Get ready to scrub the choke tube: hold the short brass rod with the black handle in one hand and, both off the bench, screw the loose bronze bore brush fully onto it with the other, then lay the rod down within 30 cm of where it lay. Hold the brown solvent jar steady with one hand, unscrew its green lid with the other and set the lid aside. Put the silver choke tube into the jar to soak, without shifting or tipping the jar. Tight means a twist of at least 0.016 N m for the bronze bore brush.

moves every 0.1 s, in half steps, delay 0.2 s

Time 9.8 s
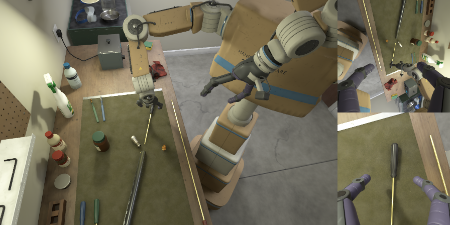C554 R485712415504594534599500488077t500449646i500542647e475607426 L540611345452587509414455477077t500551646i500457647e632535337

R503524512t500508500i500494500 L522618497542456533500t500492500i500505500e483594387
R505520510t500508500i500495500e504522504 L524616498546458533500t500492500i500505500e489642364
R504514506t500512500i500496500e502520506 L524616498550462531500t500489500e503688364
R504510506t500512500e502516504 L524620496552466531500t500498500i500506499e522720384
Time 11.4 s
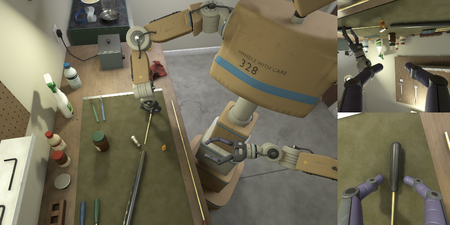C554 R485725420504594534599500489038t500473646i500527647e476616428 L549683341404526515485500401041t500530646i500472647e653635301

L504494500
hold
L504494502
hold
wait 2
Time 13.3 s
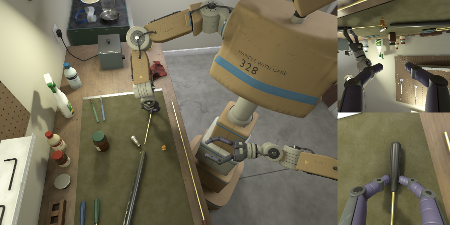C554 R485725420504594534599500489012t500486645i500515646e476616428 L549682341404525515485500401041t500530646i500472647e653635301

R504478502
R502458500
R502434500t500525486i500463478
R506420494496500498500t500520490i500470484
R511418479490498495500t500518492i500473487
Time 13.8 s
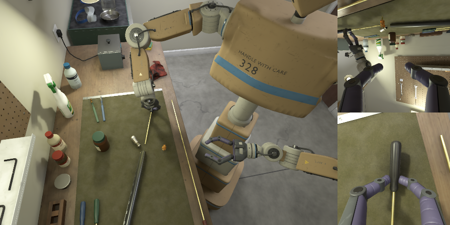C554 R485718420504594534599500489012t500487645i500515646e475611431 L549682341404525515485500401041t500530646i500472647e653635301

R517434453477494489500t500521490i500469484
R525468420461492483500t500524487i500465480 L502498500
R531490398449490479500t500526485i500462477
R533498390443488480500t500527484i500461475
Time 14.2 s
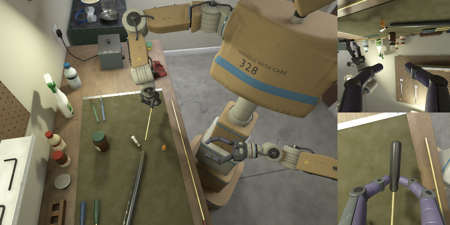C554 R488704412508597521599493493012t500487645i500515646e473604439 L549682341404525515485500401041t500530646i500472647e653635301

R535498389441486482500e502508526
R539494391439486484500t500527485
R547486393435488486500
R555474398429490489500
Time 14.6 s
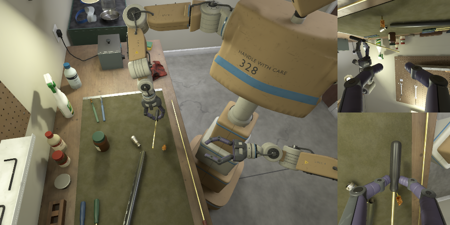C554 R495704387522596482597479508011t500487645i500515646e473606445 L549682341404525515485500401041t500530646i500472647e653635301

R562460412429490491500
R569446423431492492500
R576438431431494494500
R578434437434498496500
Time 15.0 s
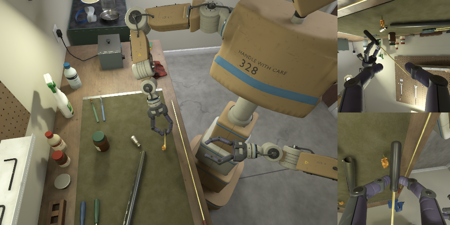C554 R508697365533574442594480527011t500487645i500515646e475612451 L549682341404526515485500401041t500530646i500472647e653635301

R574434443438500498500e513550485
R569440449444500500500e514552475
R557450458452502499500e518554473
R540466471466502498500
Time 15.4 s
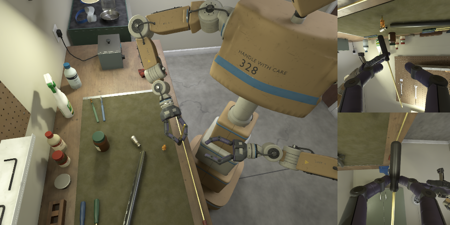C554 R523682351536540416593493536011t500487645i500515646e478622449 L549682341404525515485500401041t500530646i500472647e653635301

R523482486482502499500
R514490495
R506496500496500500500
R504498502498500500500
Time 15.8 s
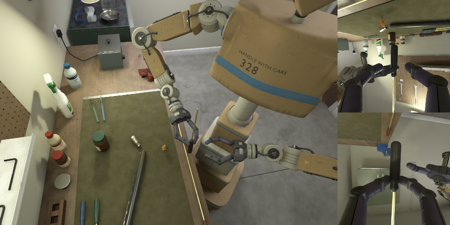C554 R530676345535522409593500536011t500487645i500515646e480628446 L549682341404525515485500401041t500530646i500472647e653634301

hold
R502498502502500502500 L498500502
R502496500506500504500 L486502503
R504496500510500503500 L470508506
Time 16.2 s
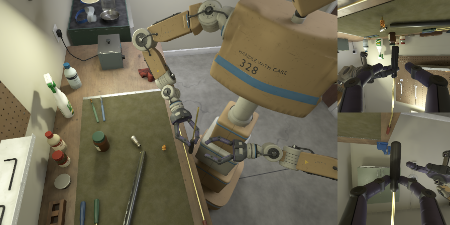C554 R530676345535521409593500536011t500487645i500515646e480628446 L549682341404525515485500401041t500530646i500472647e652635301

R502494500512500503500 L454514507
R502496502510500503500 L448514507
R502496502 L456510507
L470506508
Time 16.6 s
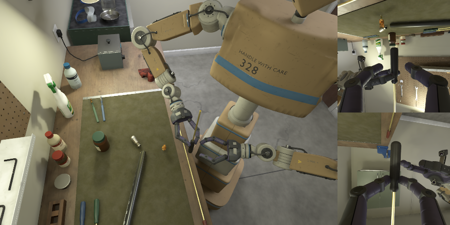C554 R530676345535528411593500536011t500487645i500515646e479625446 L541685342404525515484500401041t500530646i500471647e645637305

L478504505
L486502503
L494500502
hold
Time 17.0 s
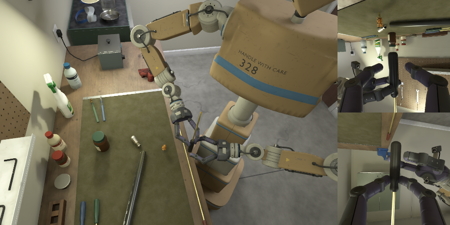C554 R530676345534530411593500536011t500487645i500515646e479625446 L533687343404525515484500401041t500530646i500471647e640639308

hold
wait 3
L506498500
hold
hold
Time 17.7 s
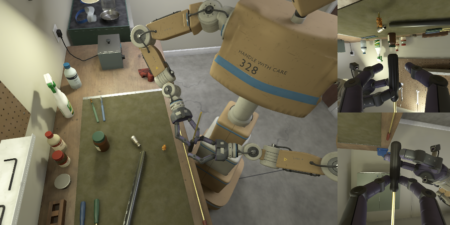C554 R530676345534530411593500536011t500487645i500515646e479625446 L533687343404525515485500401041t500530646i500471647e640639308

hold
Lt500495500i500505500
hold
Li500506500
Lt500496500i500506500
Lt500496500i500506500
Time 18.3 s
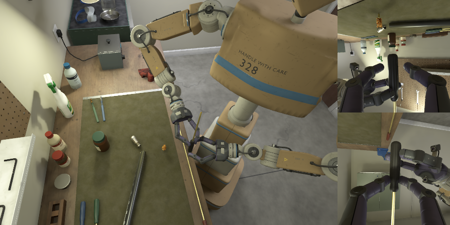C554 R530676345534530411593500536011t500487645i500515646e479625446 L533687343404525515485500401033t500525646i500475647e640639308

Lt500496500i500506500
Lt500496500i500506500
Lt500496500i500506499
Lt500496500i500501499
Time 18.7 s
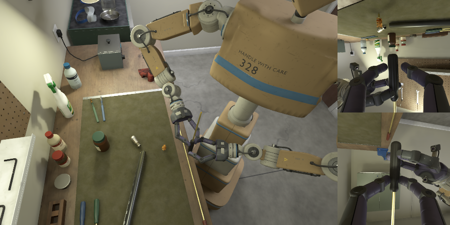C554 R530676345534530411593500536011t500487645i500515646e479625446 L533687343404525515485500401022t500521646i500482647e640639308

Lt500496500
Lt500492497i500515494
Lt500482491i500532484
Lt500474485i500543473
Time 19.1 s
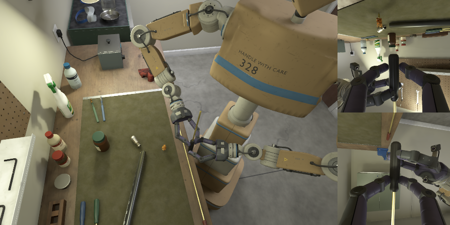C554 R530676345534530411593500536011t500487645i500515646e479625446 L533687343404525515485500401018t500517646i500482647e640639308

Li500541474
Lt500474486
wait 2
Rt500515493i500476489
Rt500501499i500497499
Rt500498500i500502500
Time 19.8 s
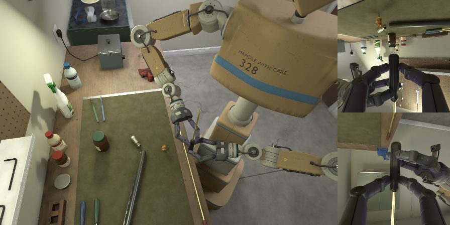C554 R530676345535529411593500536012t500487645i500515646e479625446 L533687343404525515485500401013t500515645i500486646e640639308

Rt500497500i500504500
Rt500491500i500508500
Rt500489500i500510500
Ri500506500
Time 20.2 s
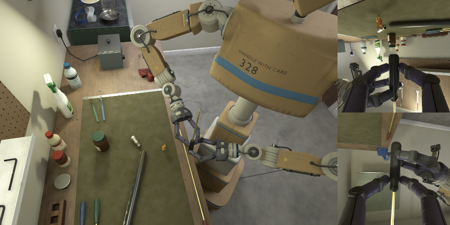C554 R530676345534530411593500536021t500482645i500520646e479625446 L533687343404526515485500401013t500515645i500486646e640639308

Rt500497500i500502500
R502496504
R499492514
R492488531
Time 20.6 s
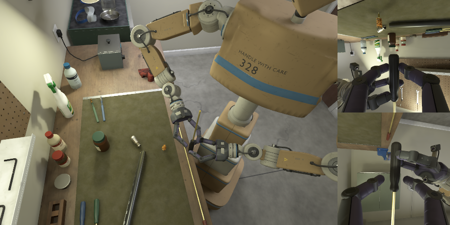C554 R530676345534530411593500536035t500474645i500526646e479625446 L533687343404525515485500401013t500515645i500486646e640639308

R481486549
R473498546509498507500
R469524520530494522500
R465546492546490535500
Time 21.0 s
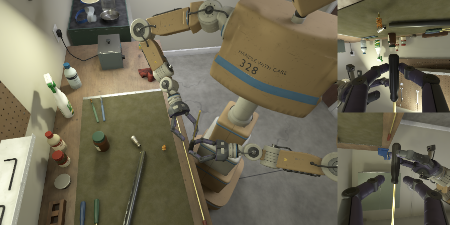C554 R526674354534533412593501536035t500474645i500526646e478619455 L533687343404525515485500401013t500515645i500486646e640639308

R462564472555488541500
R460570465557488540500e486470381
R459572463559486540500
R460564477561484538500
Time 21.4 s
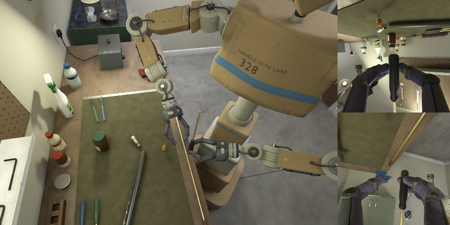C554 R517689350527570434588510546035t500474645i500526646e475613440 L533687343404525515485500401013t500515645i500486646e640639308

R466550500562482536500
R470532524560480534500
R475514548556482530500
R482502555547486521500
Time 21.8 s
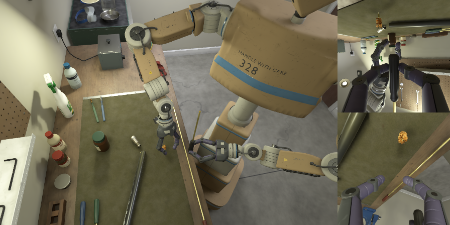C554 R508702350510596474578509562035t500474645i500526646e480606411 L533687343404525515485500401013t500515645i500486646e640639308

R489500545535490514500
R498500528521494509500
hold
hold
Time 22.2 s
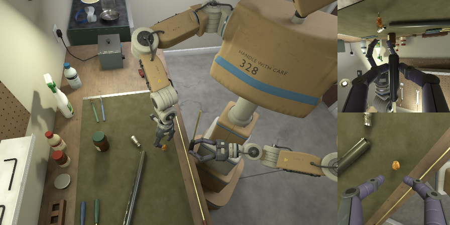C554 R504702359500600499572501569035t500474645i500526646e485603401 L533687343404525515485500401013t500515645i500486646e640639308

hold
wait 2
R502498504
hold
hold
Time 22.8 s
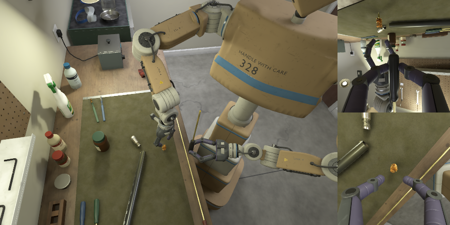C554 R504702359500600500572500570035t500474645i500526646e485603400 L533687343404525515485500401013t500515645i500486646e640639308

hold
R502506502
R502518502
R502530502
R504536500
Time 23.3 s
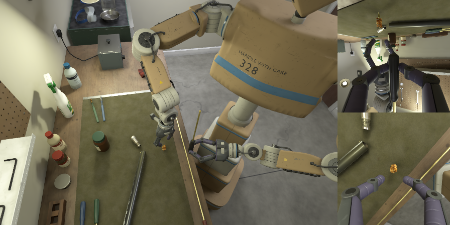C554 R504704360500600500572500570035t500474645i500526646e485605400 L533687343404525515485500401013t500515645i500486646e640639308

R504536502
R502532502
R502528502
R502526502
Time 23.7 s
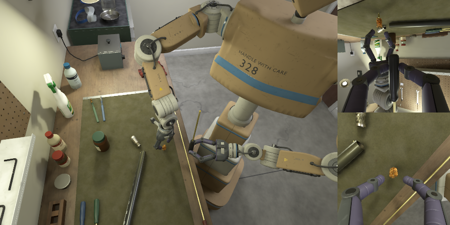C554 R504712360500600500572500570035t500474645i500526646e487610399 L533687343404525515485500401013t500515645i500486646e640639308

R502520500
R502516502
R502508502
hold
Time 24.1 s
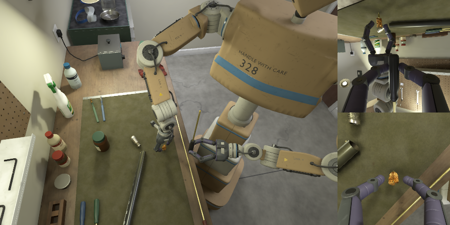C554 R504718359500600500572500570035t500474645i500526646e489614398 L533687343404525515485500401013t500515645i500486646e640639308

hold
R502496502500500498500
hold
hold
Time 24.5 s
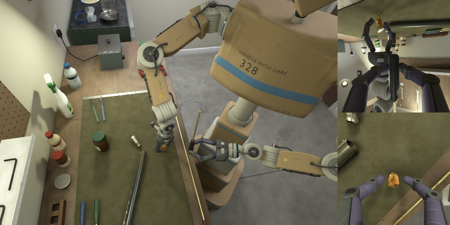C554 R504719360500600500572500570035t500474645i500526646e489614398 L533687343404525515485500401013t500515645i500486646e640639308

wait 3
R502496500
hold
R502496502
hold
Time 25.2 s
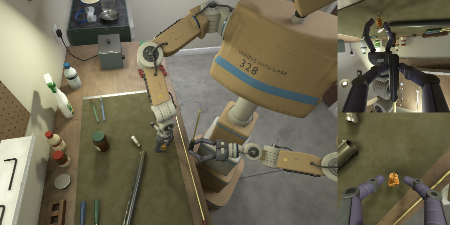C554 R504719359501600500572500570035t500474645i500526646e489614398 L533687343404525515485500401013t500515645i500486646e640639308

hold
Rt500504500i500496500
hold
Ri500496500
Rt500503500i500496500
Rt500503500i500496500
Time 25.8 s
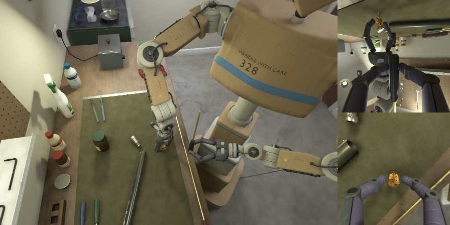C554 R504719359501600500572500570027t500478645i500522646e488614398 L533687343404525515485500401013t500515645i500486646e640639308

Rt500503500i500496500
Rt500503500i500496500
Rt500503500i500496500
Rt500503501i500495500
Rt500501500i500497499 Li500540476
Rt500504498i500492497
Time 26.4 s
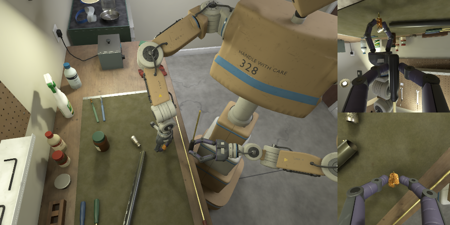C554 R504719359501600500572500570018t500482646i500517647e488614398 L533687343404525515485500401013t500515645i500486646e640639308

Rt500507497i500488495
R502490502t500508497e502492494
R502478502t500509497i500488496e499482492
R502458500
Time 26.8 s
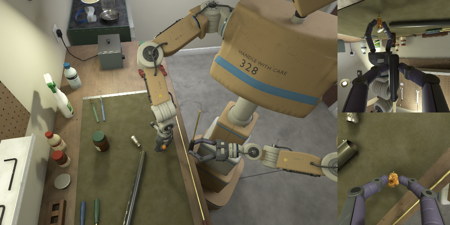C554 R504719360501600500572499570016t500483646i500515646e488613398 L533687343404525515485500401013t500515645i500486646e640639308

R504440498t500508497
R507424491500494500500
R511410481500486500500
R512398471502480502500
